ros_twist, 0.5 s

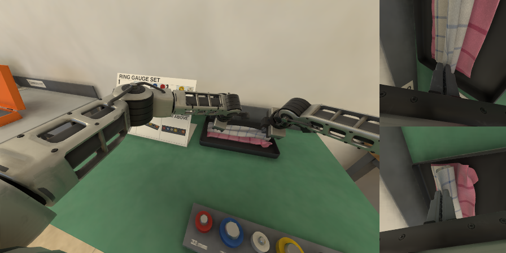R 656 -161 75, 59 4 -80, -80 -6 -60, 2. L 645 54 74, 59 20 -78, -81 7 -59, 2. Base. Camera 123 26 428, 77 24 -59, 30 -95 0

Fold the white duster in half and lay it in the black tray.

right_twist: {linear: {x: -0.086, y: -0.004, z: -0.080}, angular: {x: -0.01, y: 0.20, z: 0.00}}
right_gripper: {position: 0.000}
left_twist: {linear: {x: -0.087, y: -0.005, z: -0.080}, angular: {x: 0.00, y: 0.20, z: 0.05}}
left_gripper: {position: 0.006}
cmd_vel: {linear: {x: 0.000, y: 0.000}, angular: {z: 0.000}}
